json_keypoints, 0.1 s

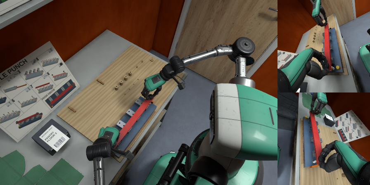R 424 -141 964, 0 1 -100, 60 80 1, 20, tips 14 28 124, 24 64 125, 6 63 125, -10 41 57, -22 42 51. L 427 167 964, 0 0 -100, -37 93 0, 20, tips 15 -28 125, 25 -63 126, 6 -64 125, -10 -41 57, -22 -41 52. Base. Camera 228 394 1813, 25 -50 -83, -83 -55 8
{"right": {"points": [423.5, -142.1, 1084.0, 412.0, -157.7, 963.8, 436.2, -125.3, 964.1], "thumb": [13.6, 28.2, 124.1], "index": [23.5, 63.9, 125.4], "middle": [6.3, 63.3, 125.1], "ring": [-10.2, 41.3, 56.5], "little": [-21.8, 41.6, 51.5]}, "left": {"points": [427.4, 166.7, 1084.1, 419.8, 185.7, 964.2, 434.7, 148.4, 964.1], "thumb": [15.1, -28.3, 124.5], "index": [24.7, -63.5, 125.9], "middle": [6.3, -63.5, 125.3], "ring": [-9.6, -41.3, 56.9], "little": [-21.7, -41.3, 51.7]}, "base": [0.0, 0.0, 0.000]}

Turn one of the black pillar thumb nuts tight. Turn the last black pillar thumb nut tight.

{"right": {"points": [422.7, -141.5, 1083.6, 412.4, -147.5, 963.5, 434.5, -134.8, 963.7], "thumb": [16.2, 39.8, 121.7], "index": [22.5, 58.3, 124.1], "middle": [6.2, 58.4, 123.5], "ring": [-10.2, 43.3, 55.5], "little": [-21.5, 41.7, 51.1]}, "left": {"points": [426.9, 168.0, 1084.7, 426.7, 180.0, 964.6, 426.0, 154.8, 964.7], "thumb": [15.6, -41.5, 121.2], "index": [22.3, -54.4, 123.3], "middle": [5.5, -58.3, 122.9], "ring": [-10.6, -42.2, 56.0], "little": [-21.4, -41.3, 51.6]}, "base": [0.1, 0.1, 0.000]}
